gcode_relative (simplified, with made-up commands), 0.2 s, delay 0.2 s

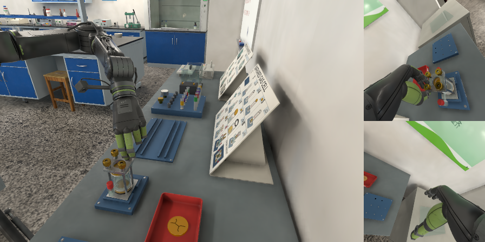R 502 -148 423, 0 0 -100, 100 0 0, 96, tips 15 -12 123, 21 106 124, 4 106 125, -13 107 122, -28 104 102. L 474 285 133, 13 0 -99, -63 77 -8, 11, tips 16 -34 124, 24 -62 126, 6 -58 124, -9 -41 57, -21 -40 52. Base. Camera 787 -55 467, -38 79 -48, 90 44 1

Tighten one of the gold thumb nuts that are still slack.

T2 G91 G1 X0.3 Y0.2 Z0.1 A-0.1 B-0.4 C-20.5 S0.0
T2 M100 (thumb) -0.4 1.3 0.0
T2 M100 (ring) 0.1 -1.0 -0.6
T2 M100 (little) -0.4 -1.0 -0.8
